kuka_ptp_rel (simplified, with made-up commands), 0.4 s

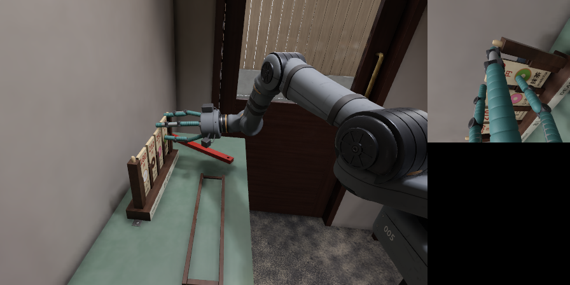R joints 23 44 74 80 84 85 -151, 660 -457 173, 99 -3 -15, -10 -87 -48, 84. Torso joints 784. Camera 446 254 515, 5 -88 -48, -100 -8 5

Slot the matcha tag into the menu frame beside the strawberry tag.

PTP_REL {A1 -0.84, A2 0.31, A3 0.25, A4 0.35, A5 0.80, A6 -0.39, A7 -1.22}
GRIP(99.4)
